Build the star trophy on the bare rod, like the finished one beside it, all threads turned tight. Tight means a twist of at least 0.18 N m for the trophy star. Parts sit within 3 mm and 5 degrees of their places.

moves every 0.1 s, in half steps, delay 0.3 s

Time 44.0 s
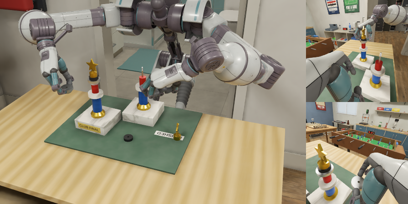C530 R418636515540591493487498401023t524527633i525587636m509555581e354615647 L504641504481588543593503536024t524473633i525412635m509446593e616642555

R568430555500510500500e503450504 L546526467504458502500
R581436548500510500500 L548524468505458505500
R594452536500508500500 L548524466505458505500
R606468523500508500500 L546524465506460503500e548488538
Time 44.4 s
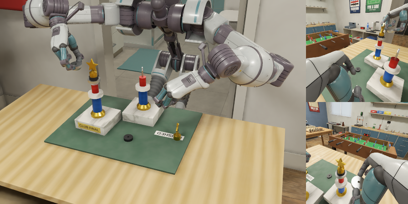C530 R429618529539591488478496403023t524528633i525587636m509555579e352604653 L514647496466586538577503563024t524473633i525411635m509446593e631643564

R610488505502508500500 L545524465504460502500e544484536
R612500493500508500500 L546522465504460502500e542484535
R611514483500508500500 L544524469504466502500
R610522477500506500500 L540522471504476502500
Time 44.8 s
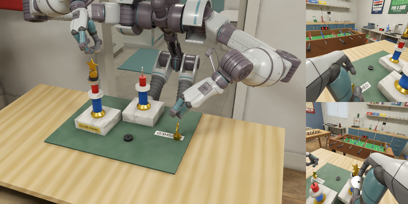C530 R445609536538591485472495404023t524528633i525587636m509555579e355598648 L522650490455584531559502581024t524473633i525411635m509446593e639642570

R606528471500506500500e560488417 L525514479502486500500
R603534468498506500500e564486421 L511506489500494500500
R586530474
R565520482
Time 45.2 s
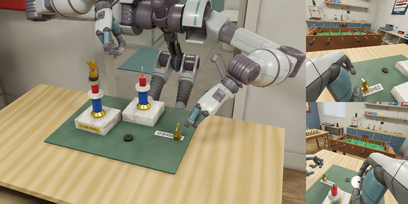C530 R467611533537591482466495406023t524528633i525587636m509555579e365593632 L530655483447582522539500592024t524473633i525411635m509446593e645640576

R537516490
R515510494500500498500
hold
R498502500
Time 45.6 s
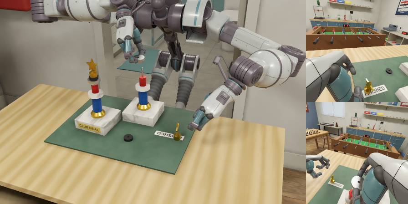C530 R485617527536591481464495407023t524528633i525587636m509555579e376591618 L532655481446582521537500593024t524473633i525411635m509446593e646640576

hold
hold
hold
R500500500498500502500 L500502500
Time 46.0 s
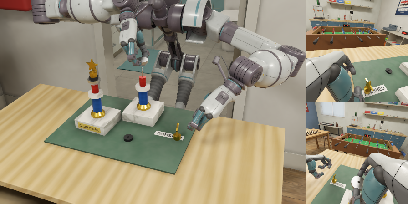C530 R487618526537591481464495407023t524528633i525587636m509555579e377592617 L532655481447582521537500593024t524473633i525411635m509446593e646640576

R500502498491500505500
R502506498489500507500
R502510498491500505500
R502512500
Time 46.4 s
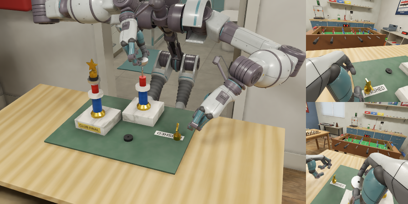C530 R487618526536591480464494407023t524528633i525587636m509555579e377592617 L532656481447582521537500593024t524473633i525411635m509446593e646640576

R500514500
R500514500
R500512500
R500508500
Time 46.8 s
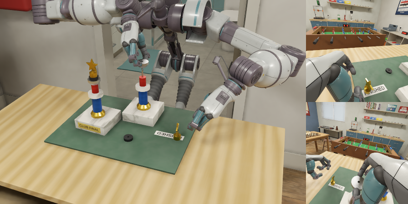C530 R487620526533591476464488407023t524528633i525587636m509555579e377593617 L532656481447582521537500593024t524473633i525411635m509446593e646640577

hold
hold
hold
R500514500
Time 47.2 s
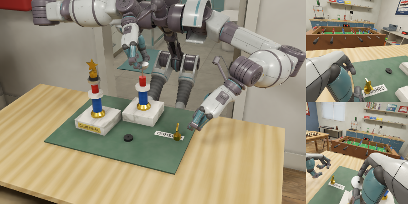C530 R487622526533591476464488407023t524528633i525587636m509555579e377594616 L532656481447582521537500593024t524473633i525411635m509446593e646640577

R500530500
R500542500
R500538500t500503499i501494498
R500528500t500501500i500498500
R500512500t500499500i500501500
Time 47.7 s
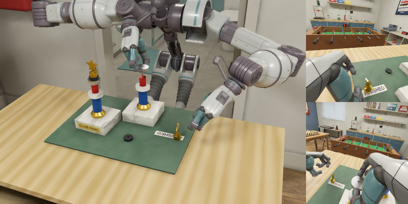C530 R487626526533591476464488407023t524528633i525587636m509555579e377596616 L532656481447582521537500593024t524473633i525411635m509446593e646640577

R500502500
Rt500499500
Rt500499500i500501500
Rt500496501i500503500
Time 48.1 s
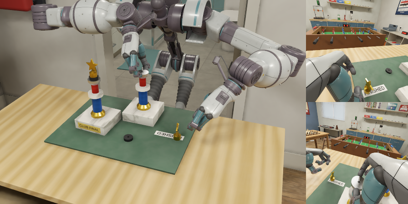C530 R487630526533591475464488407025t524526634i525589636m509555579e376599616 L532655481447582521537500593024t524473633i525411635m509446593e646640577

Rt500493506i498507503m500499504
Rt497494506m500499508
R498500502t499498502i499503502m500498509 L498500502t500502500i500498500
R483500508t500501498m500500508e486494516 L481498506500502500500t500503500i500497500
R466504518t502504494i501498497m500500507 L458498513498506498500
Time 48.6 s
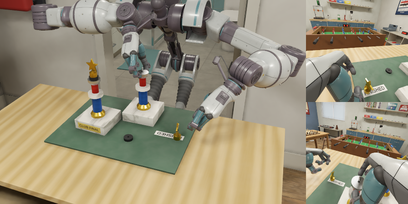C530 R487630526533591476464488407034t524520638i524595639m509554583e376599616 L532656481447582521537500593024t524473633i525411635m509446593e646640577

R440518533504500498500t501506495i501495496 L427500523497516496500
R424536545508500497500t500505497i501495497 L404504529493526491500
R414546548509500495500i501496499 L388512523493532489500
R413552550509500495500t500502500 L383518516493534489500e413522435
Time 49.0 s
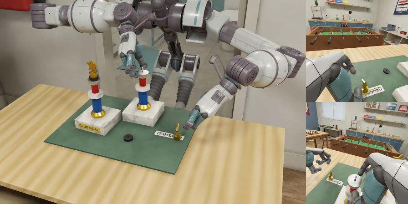C530 R483631528533591476464488407031t524522635i524594637m509554592e374598619 L527655483448582522539500592028t524475633i525409635m509446593e644640575

R415554550511500495500e441532590 L384528508493536489500e405520436
R422552547511500495500t501500500i500497500m500500499e449526587 L387532504491536491500e401520440
R439540537t500501500i500499500m500501500 L389534503491534491500
R456532527504500498500 L395536503493530491500
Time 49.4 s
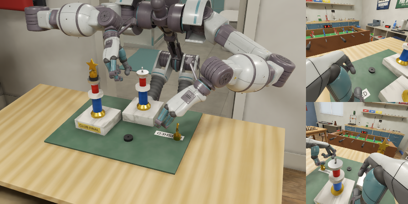C530 R466641538536591481463495407024t524527633i525589635m509554593e361605634 L505659488459587528558501581028t524475633i525409635m509446593e630645564

R478516513 L417528504495522493500
R493506505 L443524505497514496500
L473512503
hold
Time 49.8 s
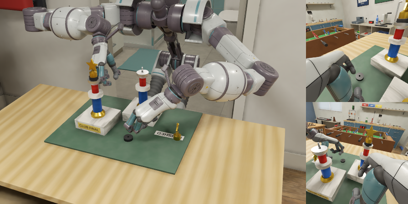C530 R454649546538591485463500407023t524528633i525588635m509555593e353611650 L482666489473591532577500564028t524475633i525409635m509445593e606650552

L500498500
L500500500
hold
L495506495
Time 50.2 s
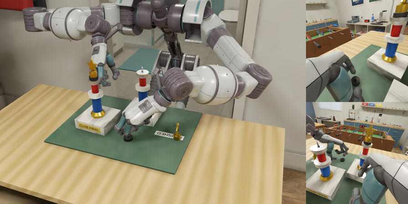C530 R455648546538591485463500407023t524528633i525588635m509555593e353611650 L479668489475591532578500562028t524475633i525409635m509445593e602651550

L485512488
L480522485
L482532486
L491536493t500497500i500503500e494508501
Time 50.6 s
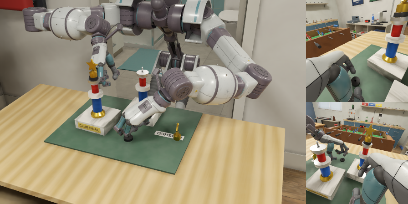C530 R455648546538591485463500407023t524528633i525588635m509555593e353611650 L478668489475591532578500563028t524475633i525409635m509445593e602651550

L498530498t500493500i501507500
L500516500t500490500i501510500
Lt500489500i501511500
L500502500i501510500
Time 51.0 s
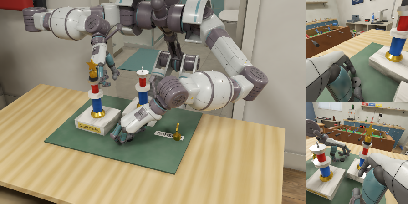C530 R455649546538591485463500407023t524528633i525588635m509555593e353611650 L475674487475591532578500562026t524474633i525410635m509445593e598653550

Lt500505499i500500499
Lt500503498i500502498m500500498
Lt501500498i501503497m500501496
Lt500497499
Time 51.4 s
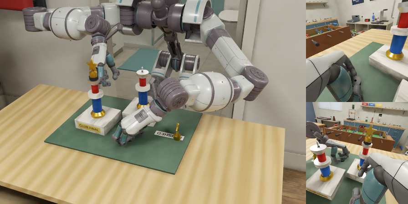C530 R455648546538591485463500407023t524528633i525588635m509555593e353611650 L475675487474591532578500563015t524467634i526418636m509446593e599653550

Lt500495499i500504499m500500496
Lt500495499i501505499m500500496
Lm500500496
Li501506499m500500496
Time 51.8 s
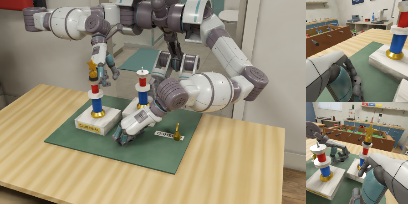C530 R455648546538591485463500407023t524528633i525588635m509555593e353611650 L475676487475591532578500563015t525468633i526419634m509446589e599653550

Lm500500496
Lm500500496
L500492502
L501474506m500499497
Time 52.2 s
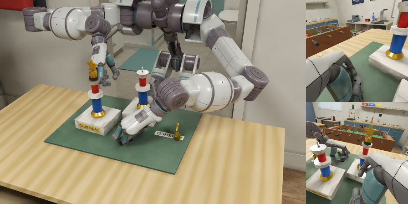C530 R455648546538591485463500407023t524528633i525588635m509555593e353611650 L475676487475591532578500563014t525467633i526419635m509446584e599653550

L506446515
L511418527
L516400536
L520394539e521454494
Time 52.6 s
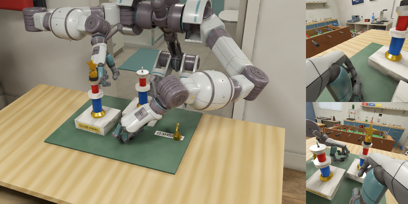C530 R455649546538591485463500407023t524528633i525588635m509555593e353611650 L475673487475591532578500562014t525467633i526419635m509445580e599653550

L520394539e521450494
L520394539e515450494
L517394542e513454495
L519394545e512456497
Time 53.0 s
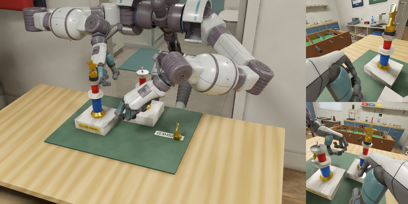C530 R455648546538591485463500407023t524528633i525588635m509555593e353611650 L478653494474591531578500563014t525467633i526419635m509445579e603646549

L518398551e510456497
L517404560e512460499
L517424575e520468504
L520446587e531478512
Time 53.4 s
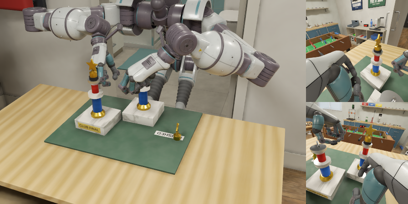C530 R455648546538591485463500407023t524528633i525588635m509555593e353611650 L482632503474591531578500563014t525467633i526419635m509445579e606636549

L520476583e536490516
L516502566502502500500e532502516
L509516539
L504516517
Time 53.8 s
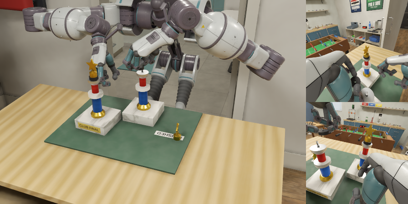C530 R455648546538591485463500407023t524528633i525588635m509555593e353611650 L486618519474591531578500563014t525467633i526419635m509445579e611630550

L500510502
hold
hold
hold
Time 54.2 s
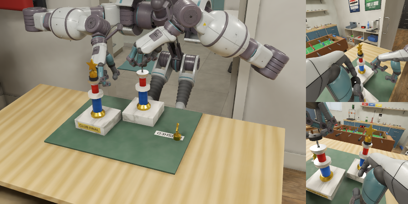C530 R455649546538591485463500407023t524528633i525588635m509555593e353611650 L488620526474591532578500562014t525467633i526419635m509445579e616630552

L500500500500500498500
L500500500505500491500
L498502502510500485500
L496506502509500489500
L498510500
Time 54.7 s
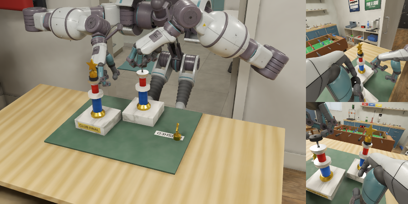C530 R455648546538591485463500407023t524528633i525588635m509555593e353611650 L488620526475591532578499562014t525467633i526419635m509445579e616631552

R500500500 L502512498500500498500
L502512500
L500512500
Lt500498499m500499499
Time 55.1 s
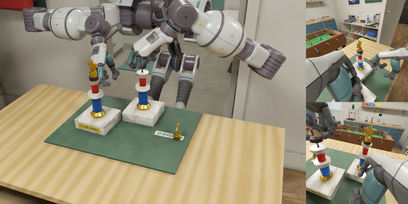C530 R455649546538591485463500407023t524528633i525588635m509555593e353611650 L488622526481591537578491562014t525467633i526419635m509445579e613629551

Lt499500499i500503498m500499500
Lm500500502
Lm500501503
Li500502499m500501503
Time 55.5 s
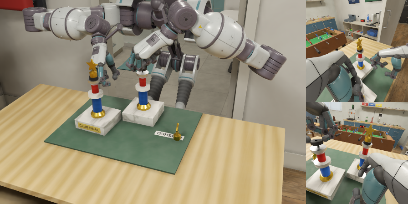C530 R455649546538591485463500407023t524528633i525588635m509555593e353611650 L488623526481591537578491562015t525467634i526419635m509444579e613630551

L500506500m500500503
L500518500
L500522500i500501500m500500501
L502516500t500500501i500501500m500500498
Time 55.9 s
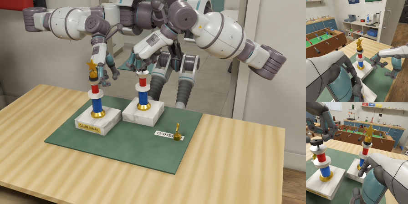C530 R455649546538591485463500407023t524528633i525588635m509555593e353611650 L488623526481591537578491562015t524468633i526420635m509445582e613630551

Lt500501500i500499500
hold
Lt500502500i500498500
Lt500502500
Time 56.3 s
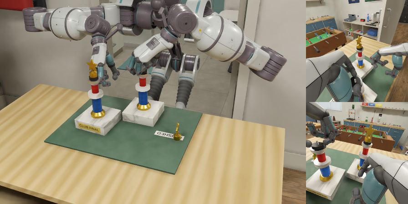C530 R455649546538591485463500407023t524528633i525588635m509555593e353611650 L488627526481591537578491562015t524468633i526419635m509445582e614632551

Lt500505500i499494500m500500501
Lt500505500i499493500m500501506
Lt500503500m500500507
Lm500500507
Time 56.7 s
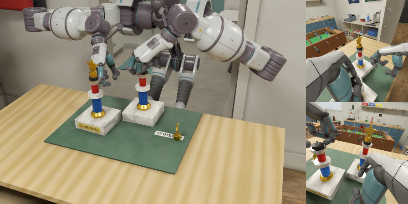C530 R455648546538591485463500407023t524528633i525588635m509555593e353611650 L488627526481591537578491562018t524470633i526417635m509445581e614632551

L505500493m500500506
L517498478
L536504456500496502500t500499500i500501500m500500503
L558514436501488506500t500497499i500503499m500500499e545504526
